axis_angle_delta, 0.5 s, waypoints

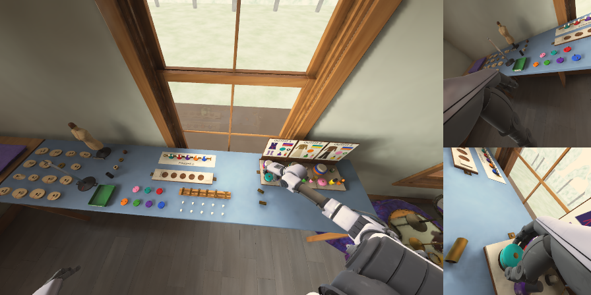R 365 -522 48, -1 0 -100, 100 -2 -1, 44, tips 14 16 124, 23 75 125, 5 75 126, -12 42 56, -28 40 51. L 430 400 239, 0 0 -100, -100 0 0, 96, tips 15 12 123, 26 -105 124, 5 -106 125, -16 -106 122, -40 -102 103. Base. Camera 219 -43 908, 47 -35 -81, -59 -81 0

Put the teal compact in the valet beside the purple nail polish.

right position: 0.0 -0.1 0.0; rotation: -1.00 -0.04 -0.05 0.2; gripper: 3.0; thumb: 0.2 1.2 -0.2; index: -0.1 -0.6 -0.1; middle: 0.0 -0.7 -0.2; ring: 0.0 0.1 -0.1; little: 0.0 0.1 0.0
left position: 0.0 0.0 0.0
base: 0.0 0.0 0.0
